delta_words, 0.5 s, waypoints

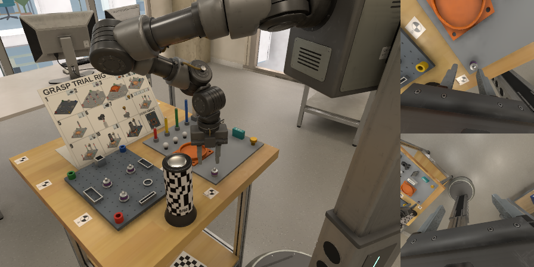R 500 112 987, 0 100 0, 94 0 34, 110. L 22 527 691, 0 100 1, 100 0 7, 44. Base. Camera 601, -1 53 85, 100 1 0

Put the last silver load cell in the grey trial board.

R right 0 L right 22 down 14 near 1 tipleft 1 B500500499
